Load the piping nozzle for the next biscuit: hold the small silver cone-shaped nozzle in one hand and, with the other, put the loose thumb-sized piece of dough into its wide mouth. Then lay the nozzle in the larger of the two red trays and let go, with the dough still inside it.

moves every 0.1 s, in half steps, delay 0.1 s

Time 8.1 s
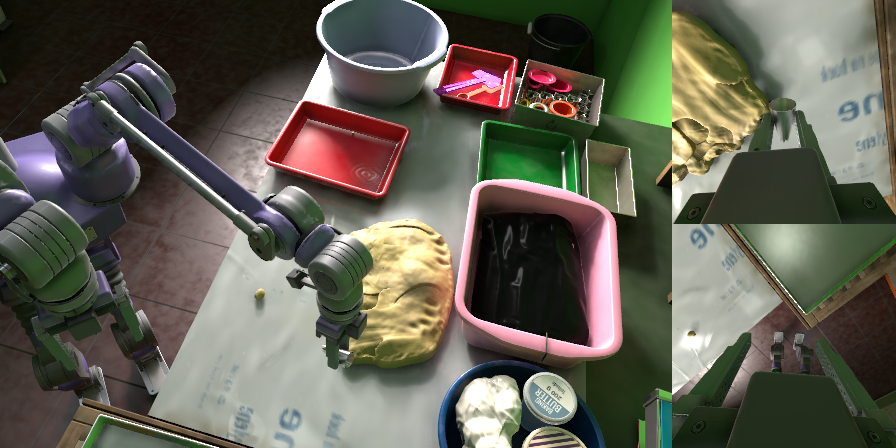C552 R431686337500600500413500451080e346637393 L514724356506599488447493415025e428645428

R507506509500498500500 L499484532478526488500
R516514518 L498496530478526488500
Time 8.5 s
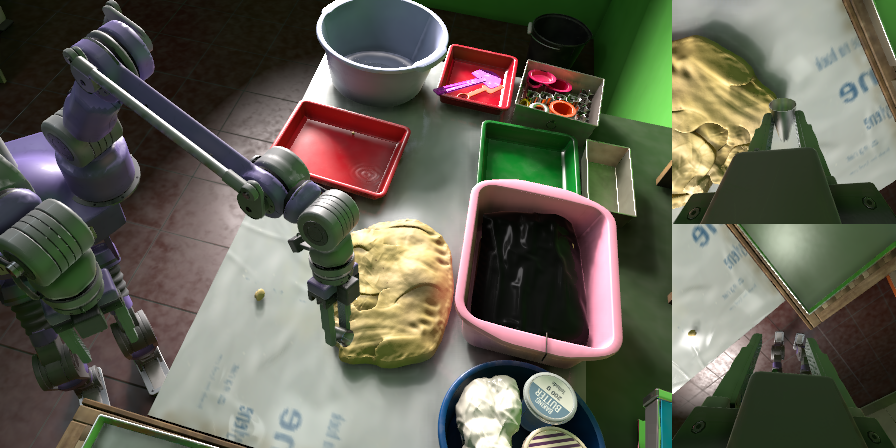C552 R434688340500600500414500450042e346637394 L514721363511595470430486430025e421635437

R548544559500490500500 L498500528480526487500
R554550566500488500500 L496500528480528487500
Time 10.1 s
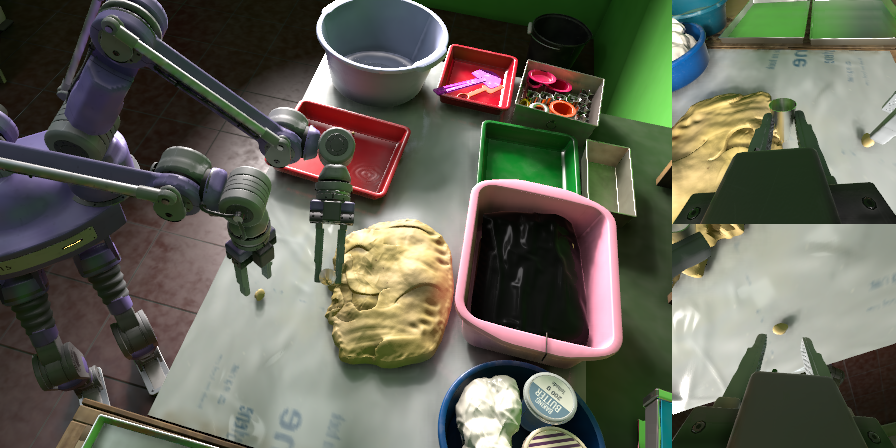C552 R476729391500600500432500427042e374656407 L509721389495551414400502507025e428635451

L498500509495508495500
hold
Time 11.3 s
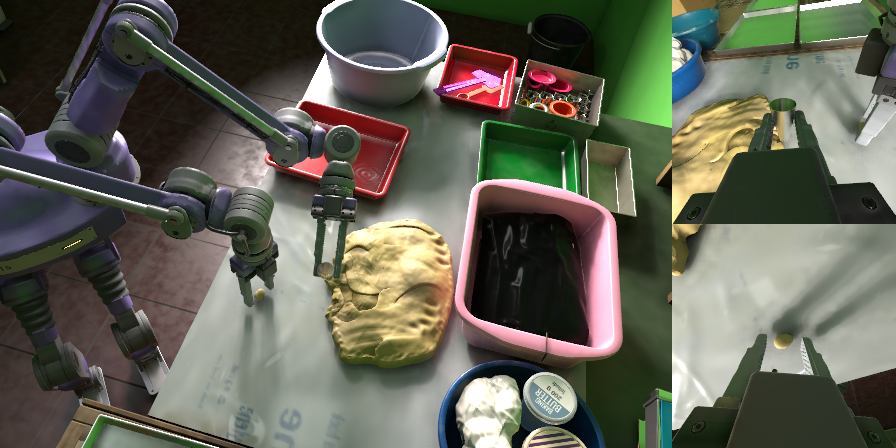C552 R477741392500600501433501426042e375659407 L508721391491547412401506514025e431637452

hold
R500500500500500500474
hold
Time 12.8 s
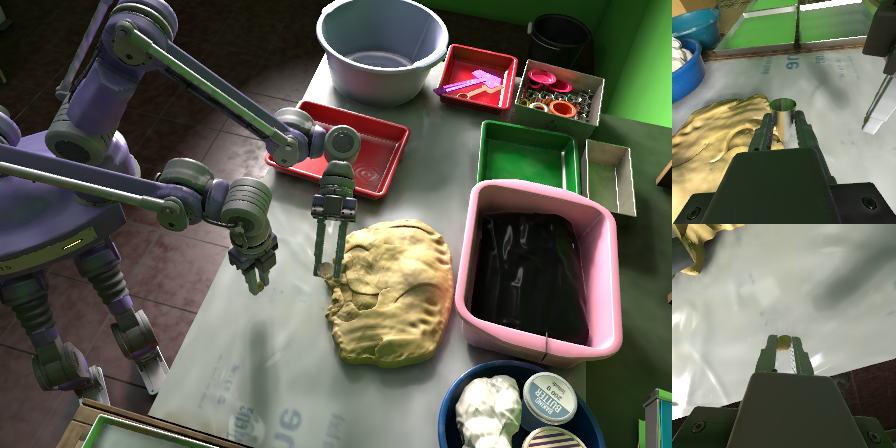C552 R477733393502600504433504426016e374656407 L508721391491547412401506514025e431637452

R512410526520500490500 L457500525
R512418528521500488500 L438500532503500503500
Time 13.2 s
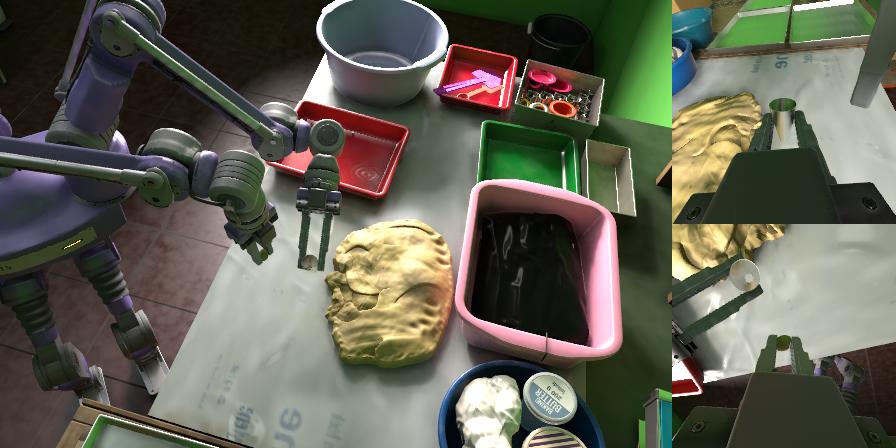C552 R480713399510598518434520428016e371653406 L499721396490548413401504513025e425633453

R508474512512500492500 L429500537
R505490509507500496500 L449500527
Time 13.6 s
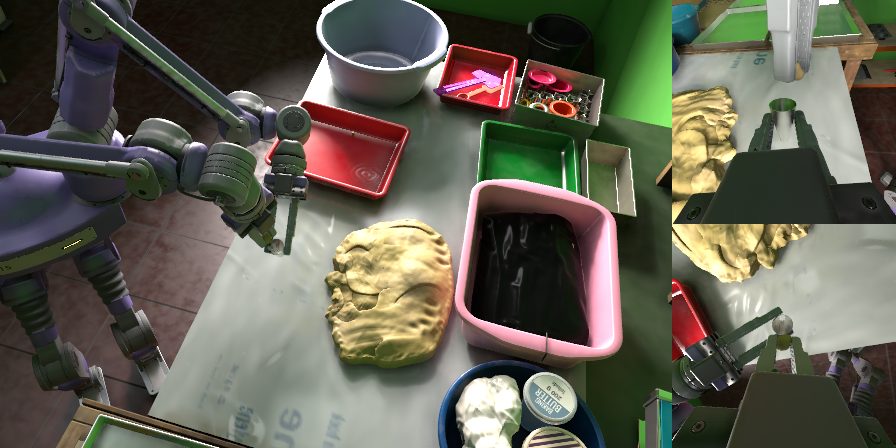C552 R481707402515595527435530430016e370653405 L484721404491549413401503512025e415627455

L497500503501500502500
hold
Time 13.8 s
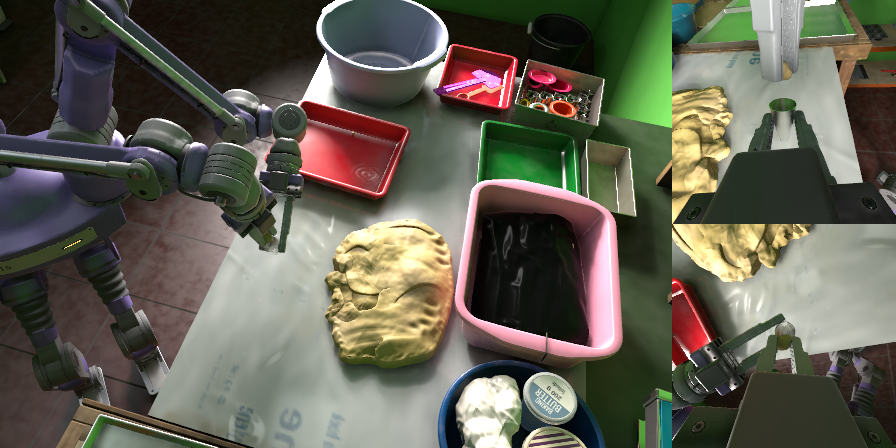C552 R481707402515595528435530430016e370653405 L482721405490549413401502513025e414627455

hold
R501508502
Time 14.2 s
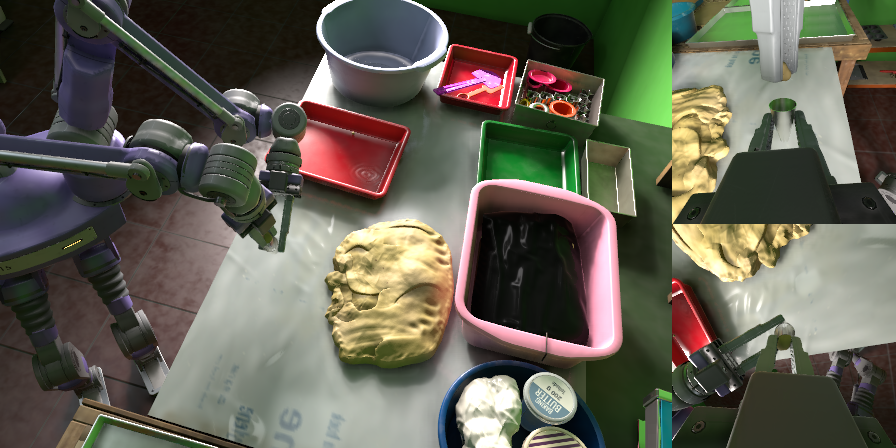C552 R481707402515595528435530430016e370652405 L482721405490549413401502513025e414627455

R500528508
R500526508
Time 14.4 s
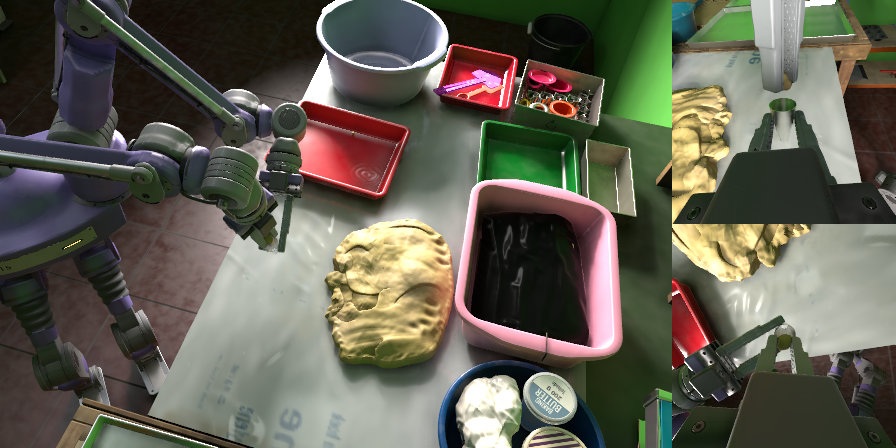C552 R482711403515595528435530430016e370652406 L482721405490549413401502513025e414627455

R502518506
R501510504
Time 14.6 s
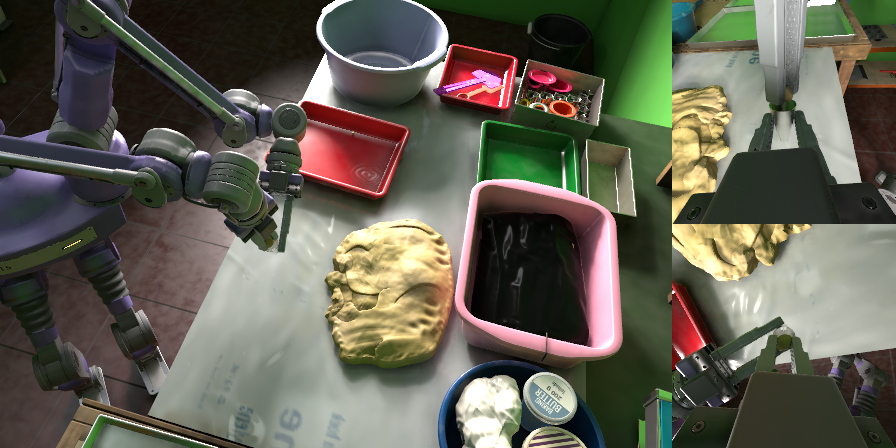C552 R482713404515595528435530430016e370652406 L482721405490549413401502513025e414627455

hold
hold
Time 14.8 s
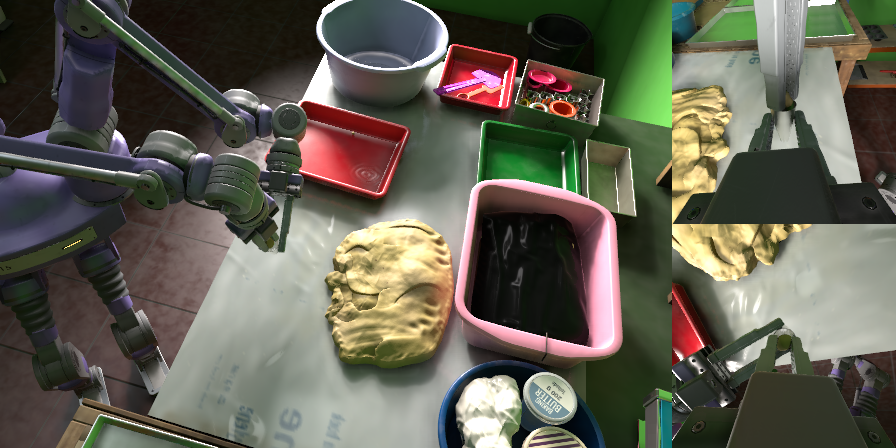C552 R482714405515595528435530430016e370652406 L482721405490549413401502513025e414627455

hold
R499500498500500500511
hold
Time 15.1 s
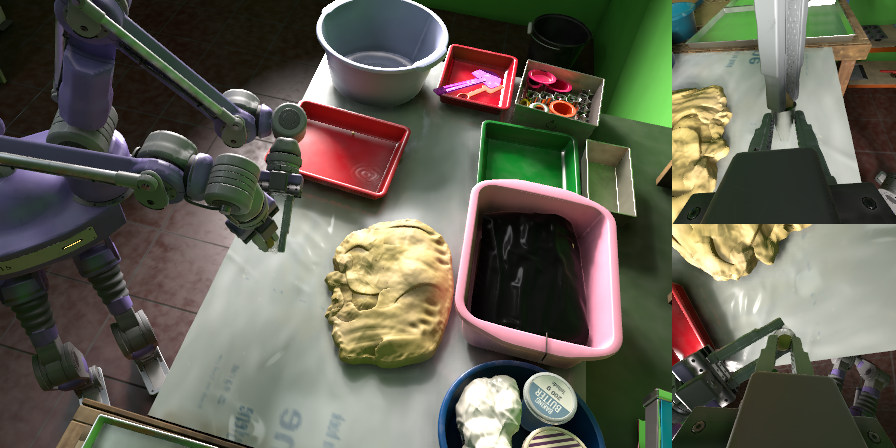C552 R482714405515595528435530430016e370652406 L482721405490549413401502513025e414627455

R500500500
hold
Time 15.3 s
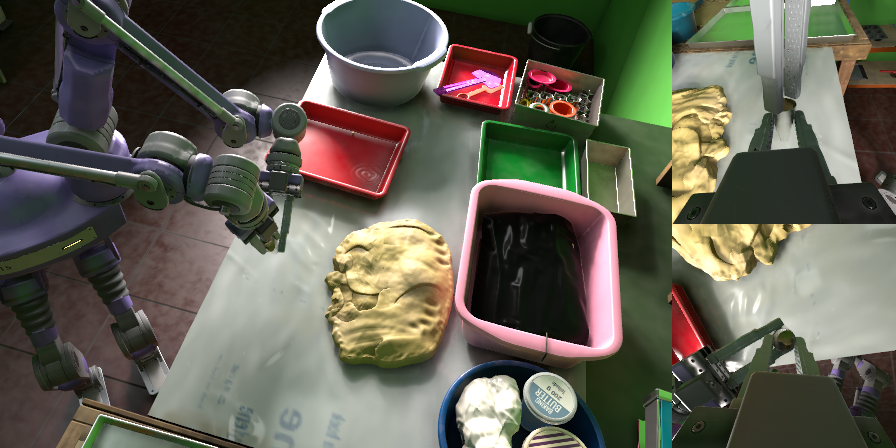C552 R482714405515595528435530430027e370652406 L482721405490549413401502513025e414627455

R499494498
R498484494
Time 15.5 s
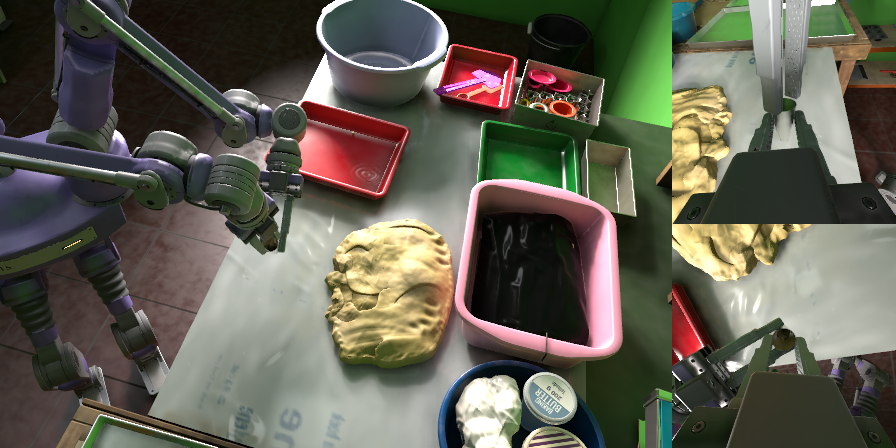C552 R482714404515595528435530430027e370652406 L482721405490549413401502513025e414627455

R497472490
R496460487
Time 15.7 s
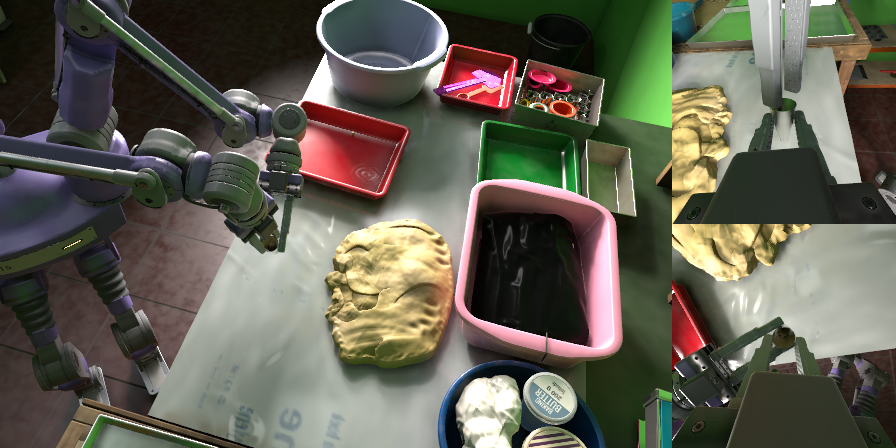C552 R481711403515595528435530430027e370652405 L482721405490549413401502513025e414627455

R496460487
R497472490
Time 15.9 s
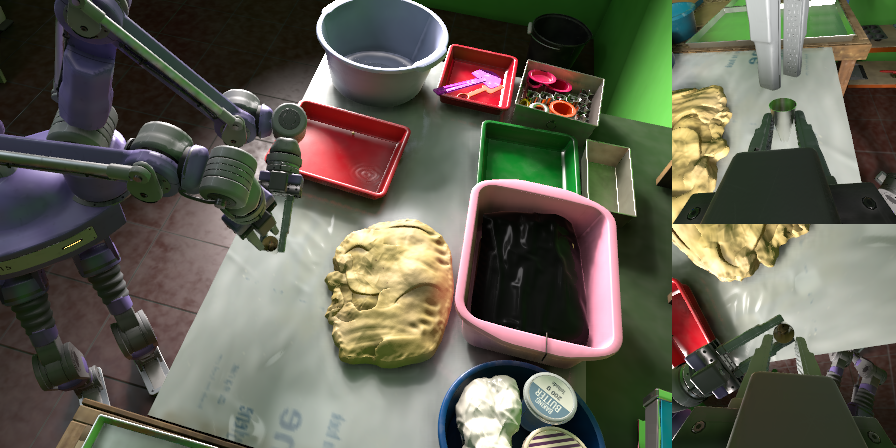C552 R481706402515595528435530430027e370652405 L482721405490549413401502513025e414627455

R498486494
R499496498
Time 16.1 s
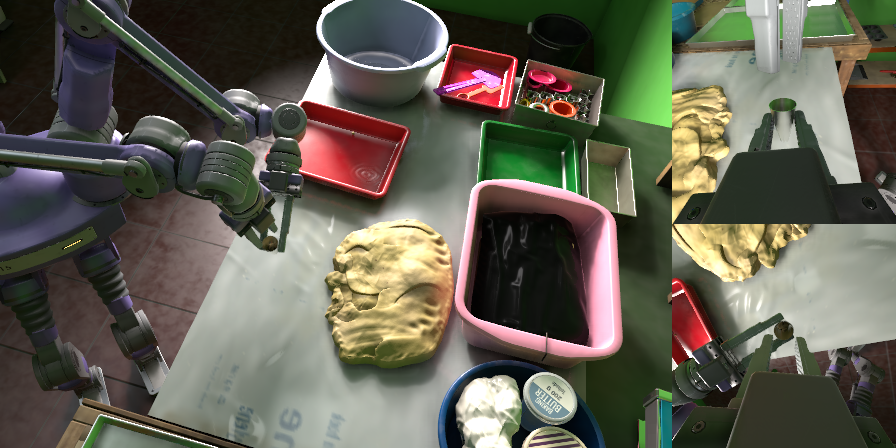C552 R481705401515595528435530430027e370652405 L482721405490549413401502513025e414627455

hold
hold
L503502512504500499500
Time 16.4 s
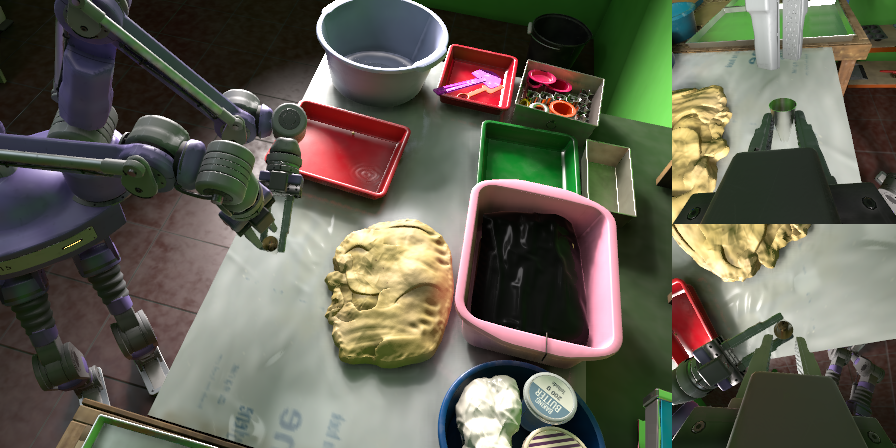C552 R481704401515595528435530430027e370652405 L482721405490549413401502513025e414627455

L510502526510500499500
L519502544518500499500
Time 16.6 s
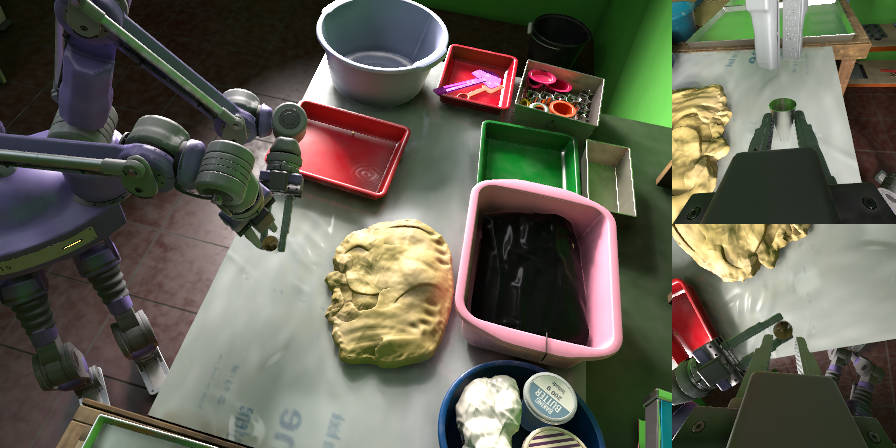C552 R481704401515595528435530430027e370652405 L483721407490551415401502513025e413627456

L526502563524500497500
L531502580530498498500
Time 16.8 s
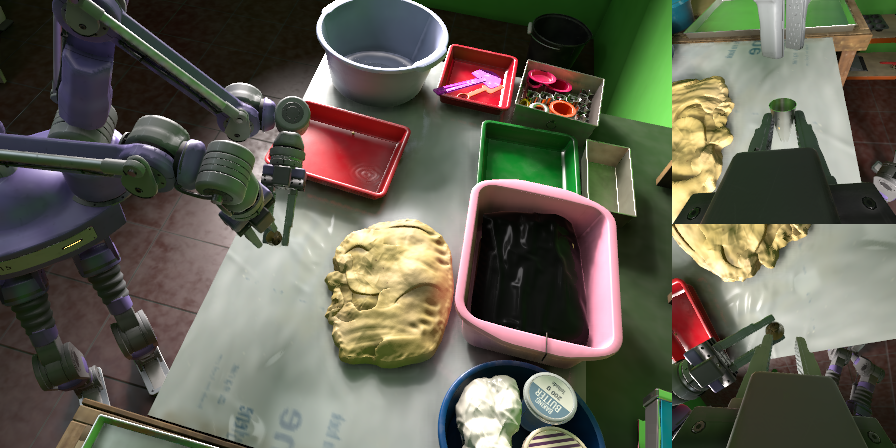C552 R481704401515595528435530430027e370652405 L485721411490556418401501513025e413626456

L537504591536498496500
L538504595538500495500
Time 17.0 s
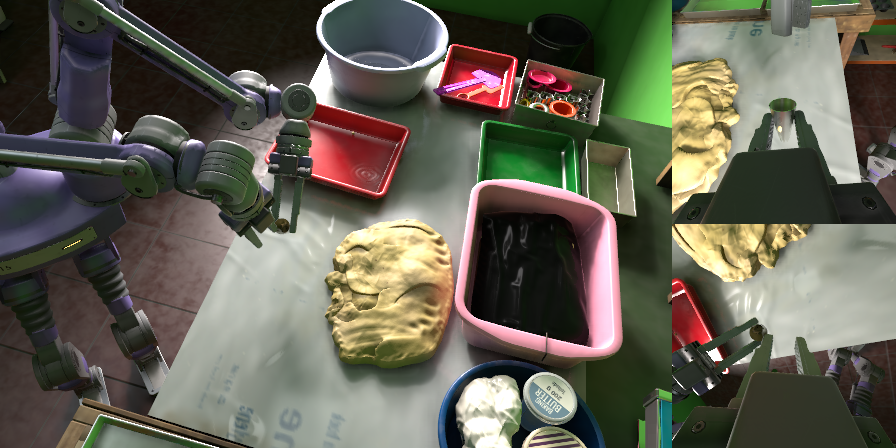C552 R481704401515595528435530430027e370652405 L489722422492567427401501512025e411625458

L538502595539500497500
L540502597539498497500
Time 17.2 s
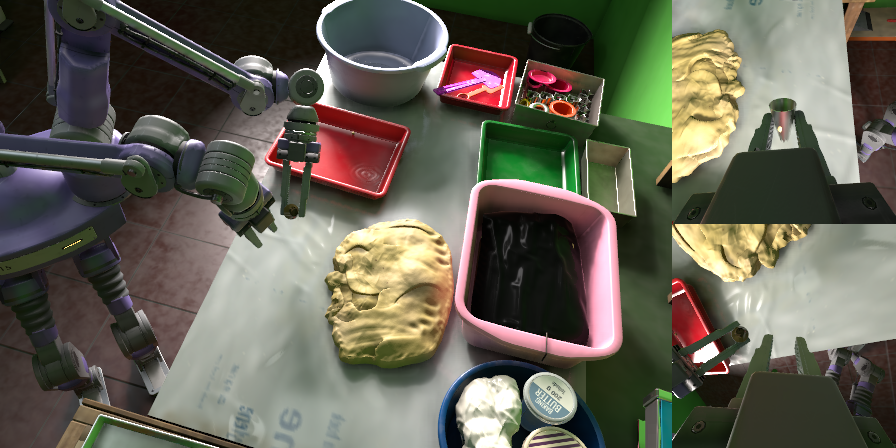C552 R481704401515595528435530430027e370652405 L493722433493577437401500512025e410625458

L540502597538500495500
L538502597538500495500
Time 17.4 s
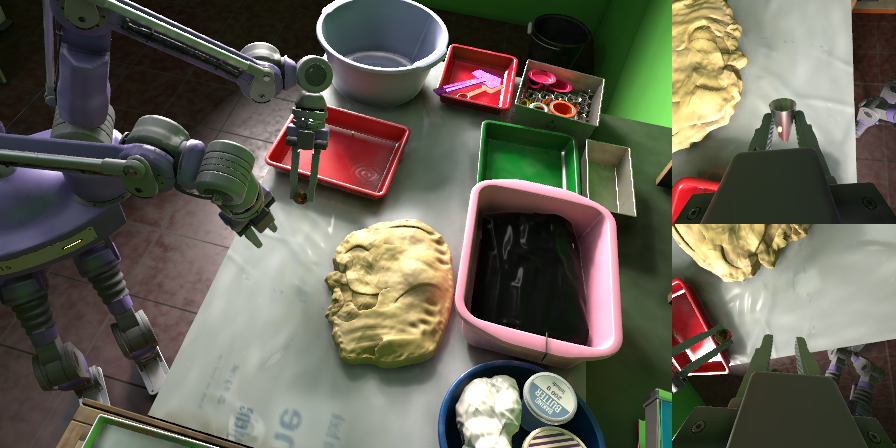C552 R481704401515595528435530430027e370652405 L498722444494586449401500512025e411625459

L539502599538498495500
L541500599536498496500
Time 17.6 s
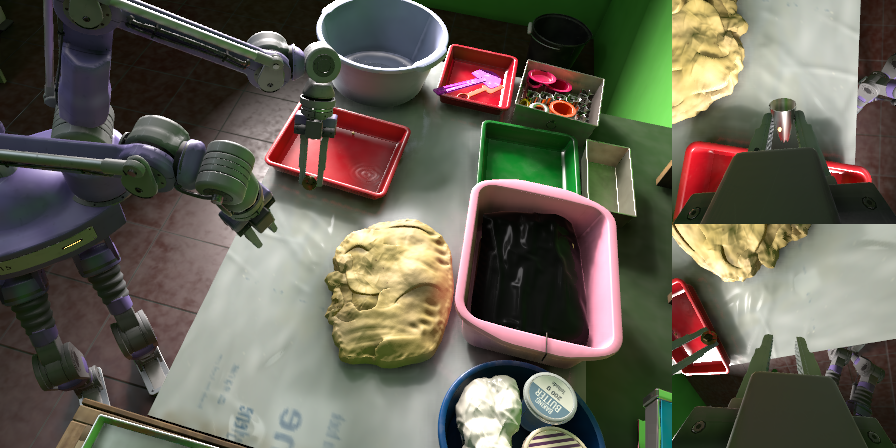C552 R481704401515595528435530430027e370652405 L502722455495592462401500512025e413626460

L540500597536500496500
L537506593536500496500
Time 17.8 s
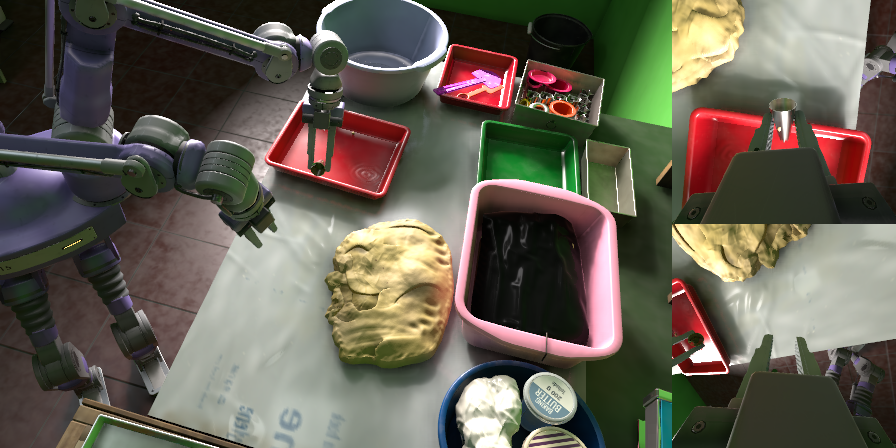C552 R481704401515595528435530430027e370652405 L506722466497597474401499511025e415627461

L535512586534500496500
L529526571526500497500
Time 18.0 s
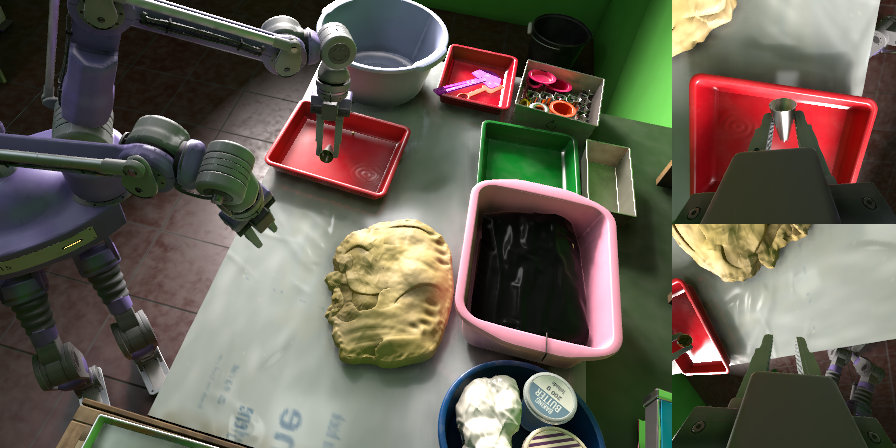C552 R481704401515595528435530430027e370652405 L509723473497599484401499511025e416627462

L522540554520500498500
L515552537514500498500
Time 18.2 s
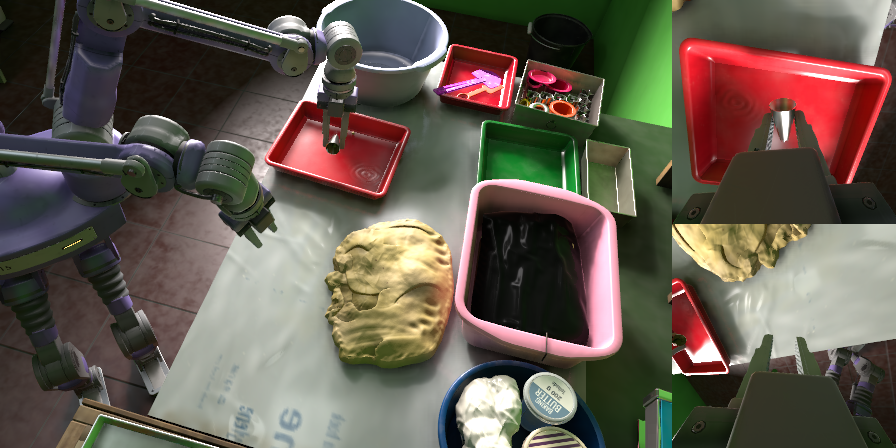C552 R481704401515595528435530430027e370652405 L513726483499600496401499511025e421629463

L511556524508500498500
L506548515504500499500
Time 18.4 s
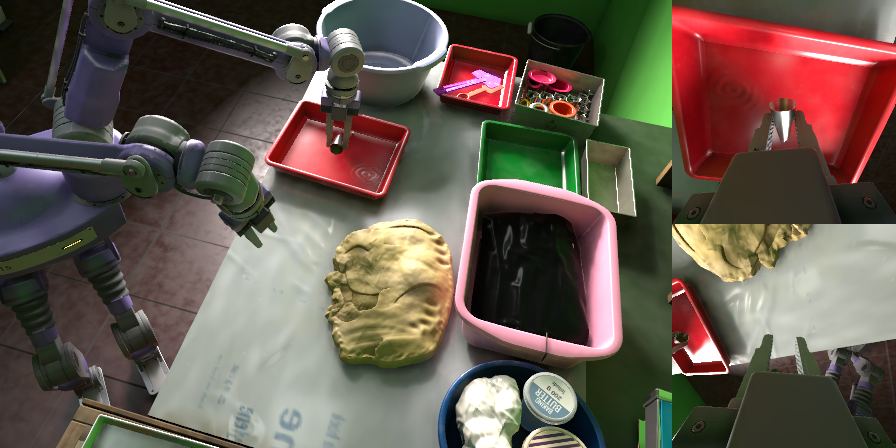C552 R481704401515595528435530430027e370652405 L514731486499600500401499511025e423630463

L505536509
L501524504
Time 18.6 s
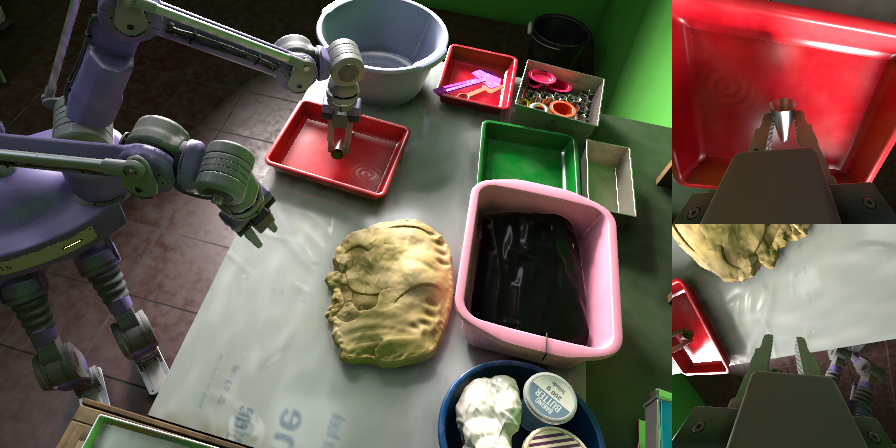C552 R481704401515595528435530430027e370652405 L515737488499600502401499511025e427632464

L500514500
hold
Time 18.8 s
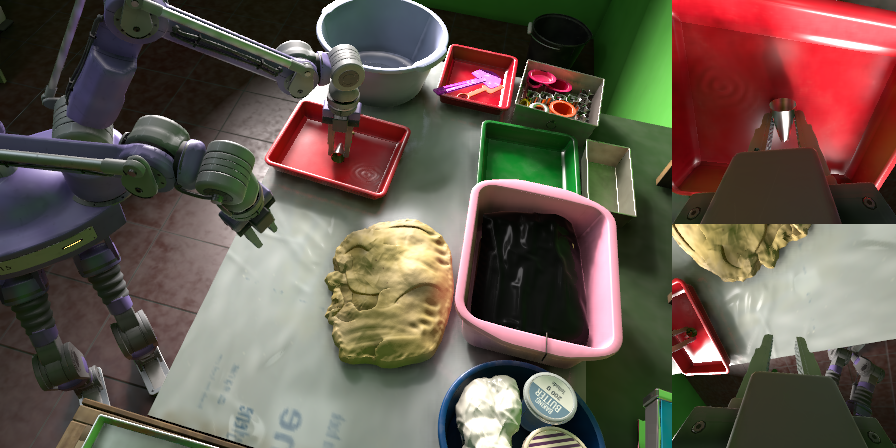C552 R481704401515595528435530430027e370652405 L515739489499600502401499511025e427633465

hold
L500500500
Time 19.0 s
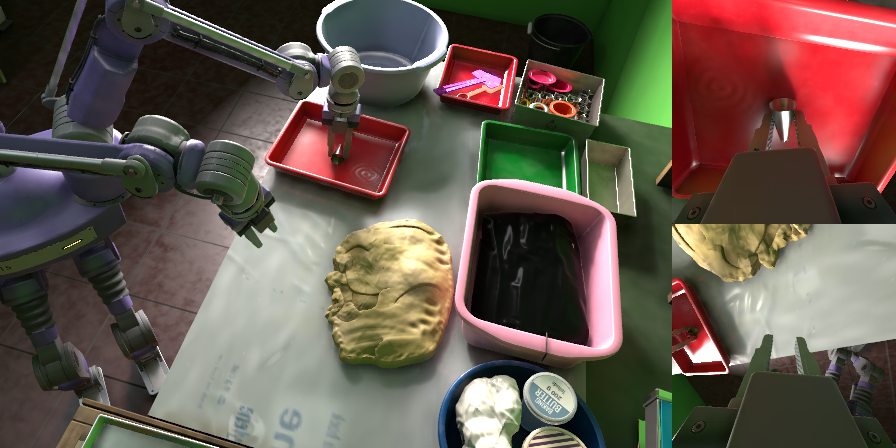C552 R481704401515595528435530430027e370652405 L515740488499600502401499511025e427633465

hold
L500500500502500499519
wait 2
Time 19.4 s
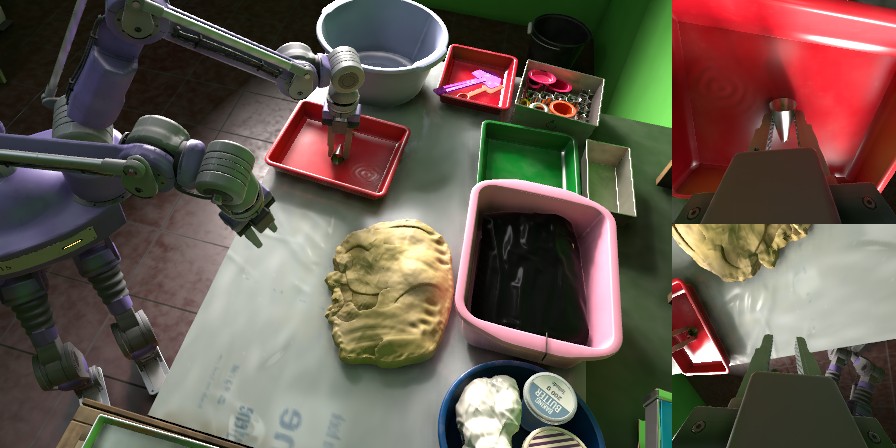C552 R481704401515595528435530430027e370652405 L515740488500600503401499511033e427633464

hold
L500498500
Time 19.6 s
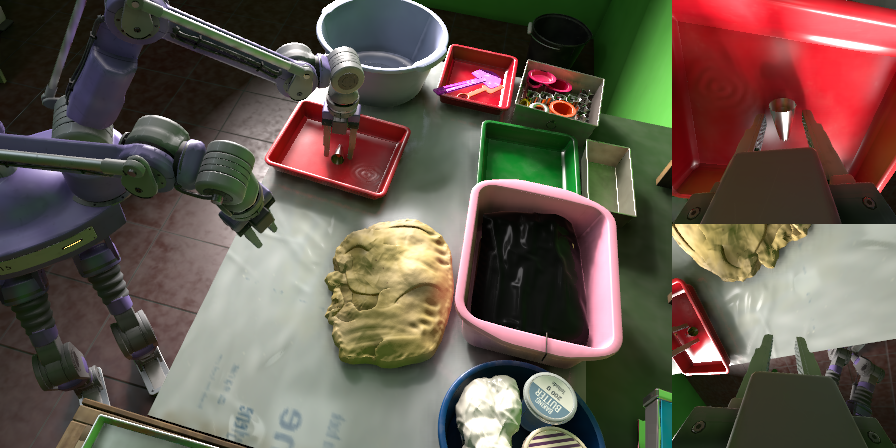C552 R481704401515595528435530430027e370652405 L515740488500600503401499511044e427633464

L500488500
L500474500
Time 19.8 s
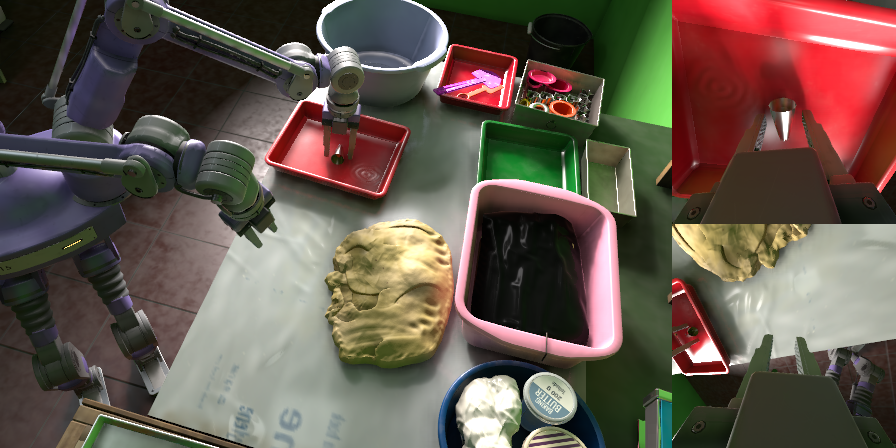C552 R481704401515595528435530430027e370652405 L515740488500600503401499511044e427633464

L500450500
L499430498
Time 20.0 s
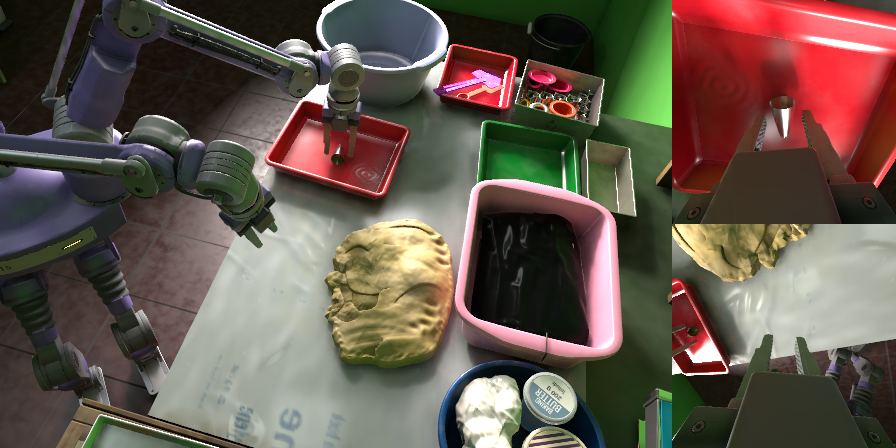C552 R481704401515595528435530430027e370652405 L515736488500600503401499511044e425631464

L499424498
L500430500
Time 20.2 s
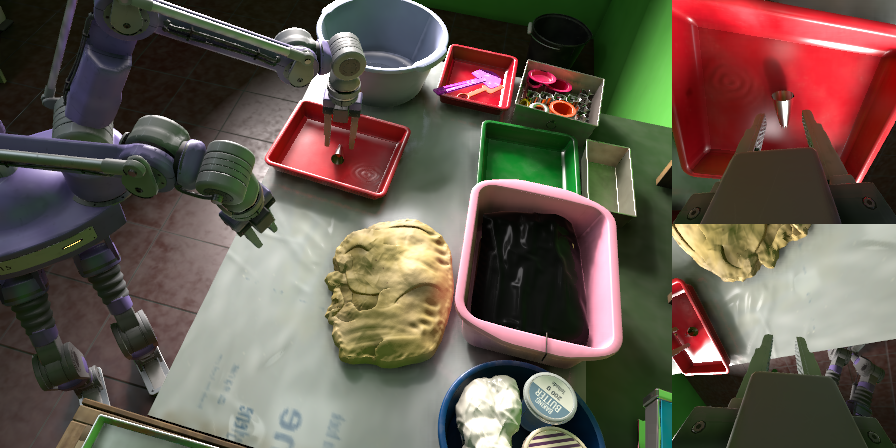C552 R481704401515595528435530430027e370652405 L515727488500600503401499511044e421629463

L500452500
L500476500
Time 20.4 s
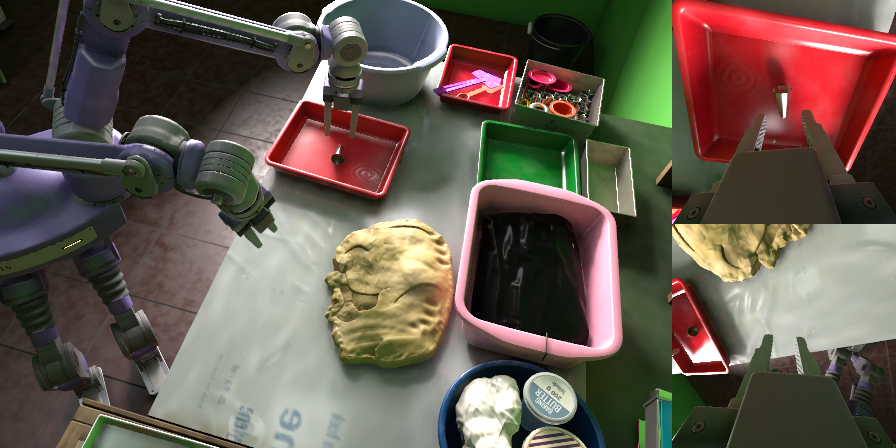C552 R481704401515595528435530430027e370652405 L515720488500600503401499511044e419628463

L500490500
hold
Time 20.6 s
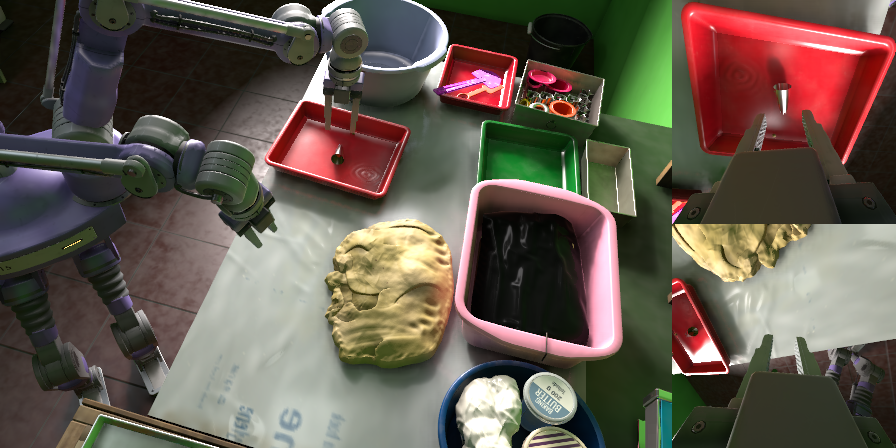C552 R481704401515595528435530430027e370652405 L515718488500600503401499511044e419628463

hold
hold
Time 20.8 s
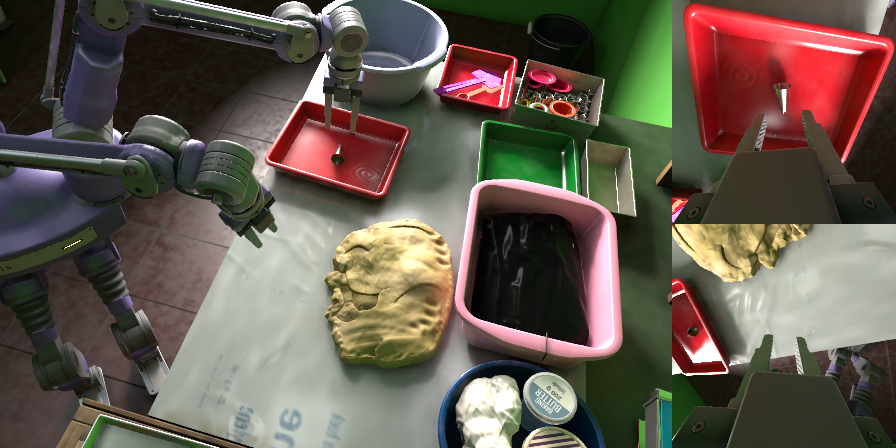C552 R481704401515595528435530430027e370652405 L515718488500600503401499511044e419628463

hold
hold
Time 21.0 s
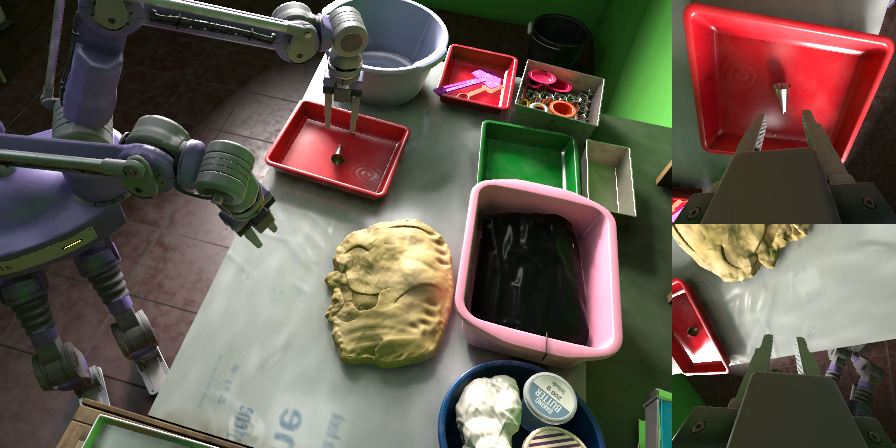C552 R481704401515595528435530430027e370652405 L515718488500600503401499511044e419628463

hold
hold
